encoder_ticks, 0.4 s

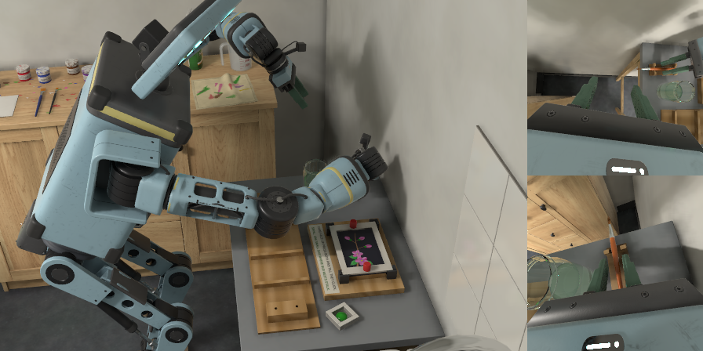R joints 104 13 -70 54 -70 73 -59, 625 9 34, -15 71 -69, 99 6 -15, 26. L joints 134 55 -88 124 -107 79 61, 536 213 183, 55 -10 -83, -17 -99 1, 60. Torso joints 339. Base. Camera 285 -1507 1160, 6 81 -58, 99 -10 -4
3231,2200,1248,2661,1251,2882,1378,26,3569,2677,1049,3454,831,2941,2739,60,339,0,0,2048

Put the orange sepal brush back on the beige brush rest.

3286,2260,1261,2755,1251,2892,1494,60,3569,2677,1049,3455,831,2941,2740,60,339,0,0,2048
